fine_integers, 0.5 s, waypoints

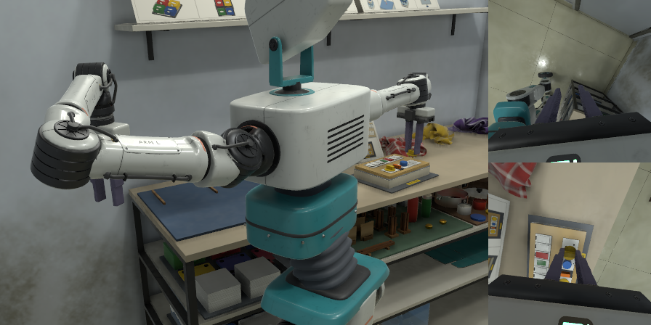R 70 -833 107, 1 0 -100, -96 27 0, 27. L 331 329 255, 0 0 -100, 99 12 0, 44. Base. Camera -504 893 634, 60 -74 -31, -79 -62 -4
6967,-83348,10714,-18966,24954,-10,2687,33083,32931,25542,20768,23530,-38,4439,0,0,0

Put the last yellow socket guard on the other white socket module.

6914,-83705,9846,-18851,25113,-28,0,33065,32953,25513,20774,23538,-41,4439,-2,3,2
